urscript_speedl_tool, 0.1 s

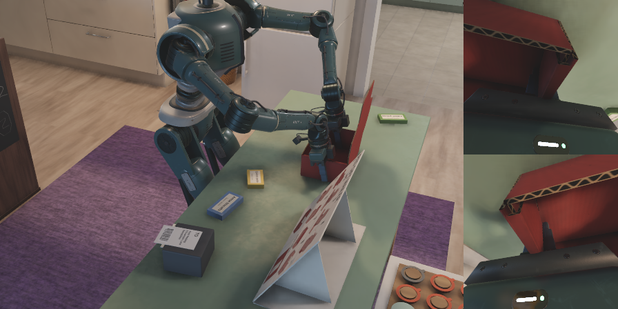R 322 1015 1479, 23 97 -9, 39 0 92, 9. L 410 1015 1692, 24 96 -11, 40 0 92, 10. Base. Camera 1812, 0 53 85, 100 0 0

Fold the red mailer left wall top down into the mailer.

speedl(in_tool([0.000, 0.000, 0.000, 0.00, 0.00, 0.00]), a=5) # right
rq_move(255) # right
speedl(in_tool([0.000, 0.000, 0.000, -0.01, -0.03, 0.01]), a=5) # left
rq_move(198) # left
set_base([0.000, 0.000, 0.00])
